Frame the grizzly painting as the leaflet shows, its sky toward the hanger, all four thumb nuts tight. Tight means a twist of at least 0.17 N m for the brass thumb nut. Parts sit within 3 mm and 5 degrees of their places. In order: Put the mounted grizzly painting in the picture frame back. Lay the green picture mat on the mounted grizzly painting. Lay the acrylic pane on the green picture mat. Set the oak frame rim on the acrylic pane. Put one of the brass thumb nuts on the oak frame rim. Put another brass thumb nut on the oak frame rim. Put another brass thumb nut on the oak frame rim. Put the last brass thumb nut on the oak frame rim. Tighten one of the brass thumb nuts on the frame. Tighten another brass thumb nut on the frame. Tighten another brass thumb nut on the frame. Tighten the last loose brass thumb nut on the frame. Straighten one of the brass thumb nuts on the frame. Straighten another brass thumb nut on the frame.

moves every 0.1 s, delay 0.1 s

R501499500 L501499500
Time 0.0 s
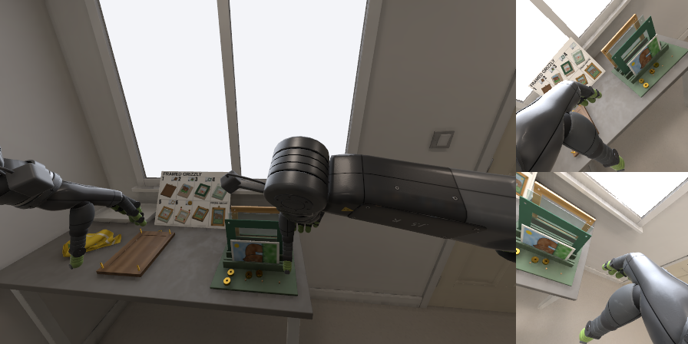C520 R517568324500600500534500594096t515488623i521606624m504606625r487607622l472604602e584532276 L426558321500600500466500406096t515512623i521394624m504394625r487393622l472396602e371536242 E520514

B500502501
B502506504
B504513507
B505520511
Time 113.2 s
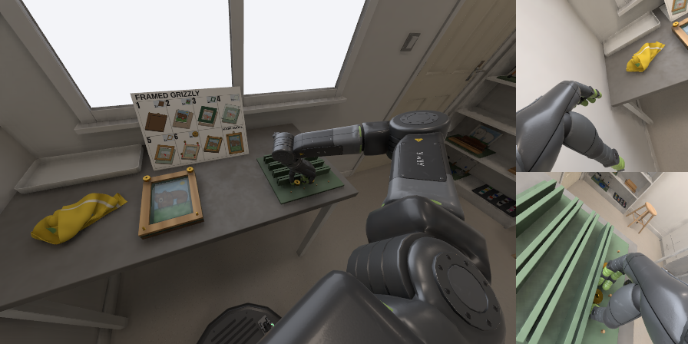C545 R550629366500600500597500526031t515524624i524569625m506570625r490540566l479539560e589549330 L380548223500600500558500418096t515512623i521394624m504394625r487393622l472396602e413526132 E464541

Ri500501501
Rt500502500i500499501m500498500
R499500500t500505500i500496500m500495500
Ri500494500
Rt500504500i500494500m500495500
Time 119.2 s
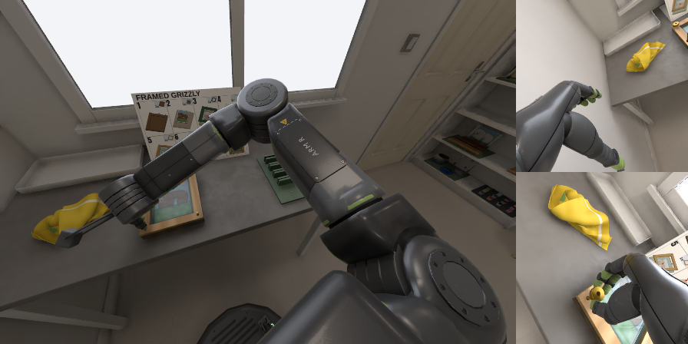C545 R424618313500600500424500565016t516531624i524563625m506560625r490543556l478542551e508540333 L380548223500600500558500418096t515512623i521394624m504394625r487393622l472396602e413526132 E464541

R503505499500499500500
R503506500
R502505500
R501505501
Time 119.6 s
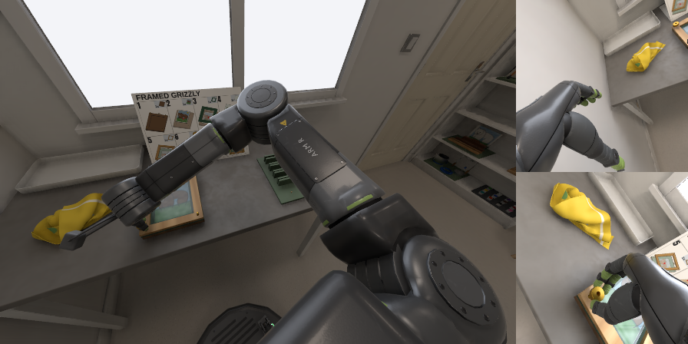C545 R424620312501600500423500564016t516531624i524563625m506560625r490543556l478542551e508542333 L380548223500600500558500418096t515512623i521394624m504394625r487393622l472396602e413526132 E464541

R500505500
R500506500
R501505500t500509497i499493498
R501503500
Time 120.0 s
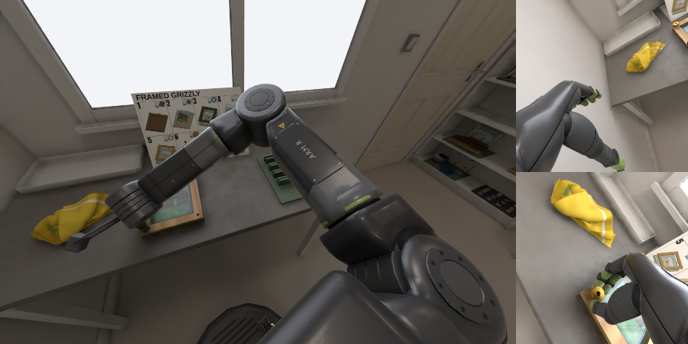C545 R424623312500600500423500564016t516531624i524563625m506561625r490543556l478542551e507543333 L380548223500600500558500418096t515512623i521394624m504394625r487393622l472396602e413526132 E464541

R501501500
hold
hold
R501500500499522500500
R501500499499544500500
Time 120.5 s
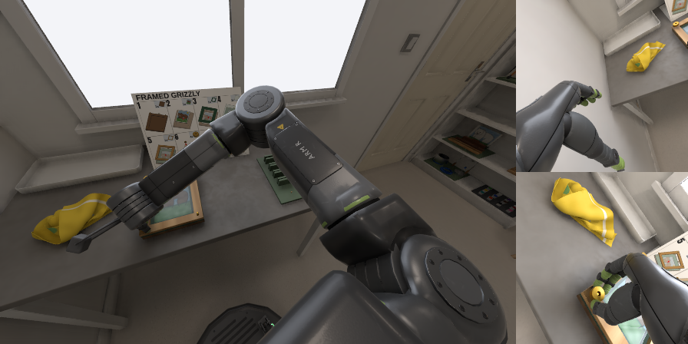C545 R424623313500600500424500565016t515531624i524563625m506561625r490543556l478542551e505544332 L380548223500600500558500418096t515512623i521394624m504394625r487393622l472396602e413526132 E464541

R501500499500555500500t502511497i498492498m500496499
R500500499501556500500t503513497i498492498m500495499e464527475
R500500499501556500500i498491498e470548476
R500500500500557500500t504514496e471550472
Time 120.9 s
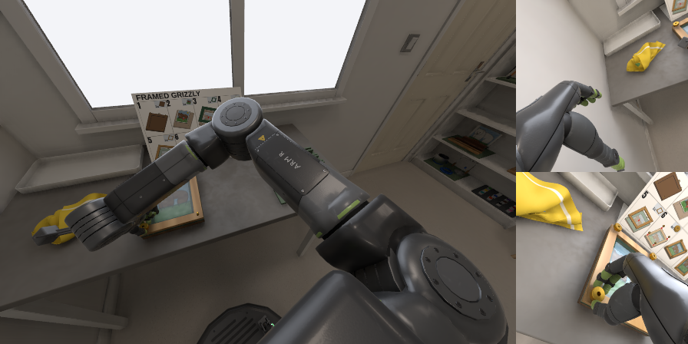C545 R424623312499600500489500599016t514531624i524562625m506561625r490543556l478542551e492555323 L380548223500600500558500418096t515512623i521394624m504394625r487393622l472396602e413526132 E464540

R501500500500557499500
R500500500500554499500m500495498
R500500500500535500500
R501500500500515500500
